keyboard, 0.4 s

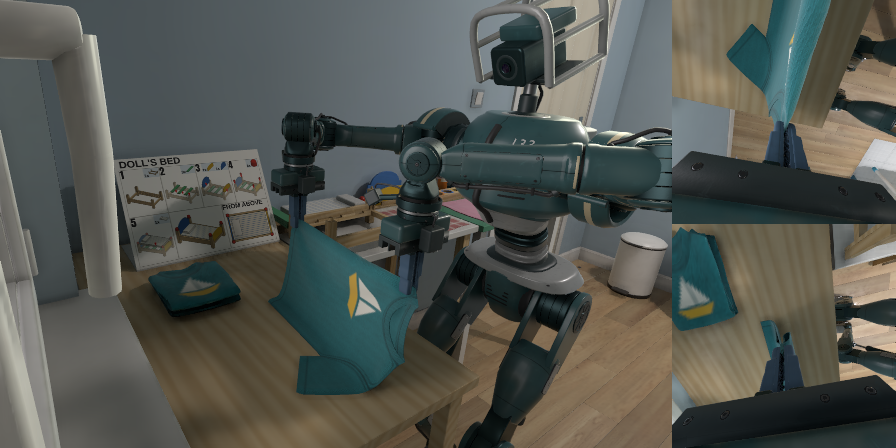R -71 336 915, 0 100 0, 81 0 59, 4. L 136 335 634, 0 100 0, 81 0 59, 4. Base. Camera 1312, 2 35 94, 100 -5 0

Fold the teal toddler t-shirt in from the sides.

R> d25 r48 w17 x4 L> d25 r46 w18 x3
